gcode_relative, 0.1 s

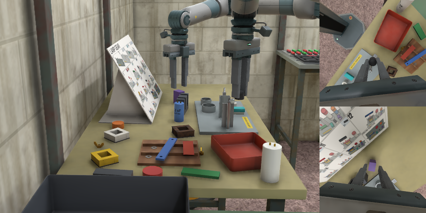R 625 -296 83, 0 0 -100, -78 -62 0, 43. L 442 76 147, 0 1 -100, 69 73 1, 29. Base. Camera 646 1239 454, 4 -96 -29, -100 -4 0

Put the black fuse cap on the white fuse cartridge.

T2 G91 G1 X-2.4 Y-22.9 Z0.1 A0.2 B0.1 C6.2 S21.8
